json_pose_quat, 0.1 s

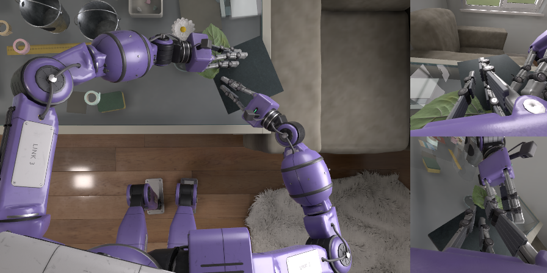R 511 -248 62, 62 67 -41, 78 -52 33, 14. L 607 -271 64, 5 -92 -40, -96 -16 23, 14. Camera 352 -146 1004, 0 -3 -100, 0 -100 3
{"right": {"position": [0.511, -0.248, 0.062], "rotation": [0.119, -0.695, -0.473, -0.529], "gripper": 0.014}, "left": {"position": [0.607, -0.271, 0.064], "rotation": [0.425, 0.677, -0.492, 0.346], "gripper": 0.014}}

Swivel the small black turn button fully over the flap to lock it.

{"right": {"position": [0.511, -0.259, 0.039], "rotation": [0.108, -0.727, -0.445, -0.512]}, "left": {"position": [0.606, -0.272, 0.045], "rotation": [0.414, 0.683, -0.497, 0.340]}}
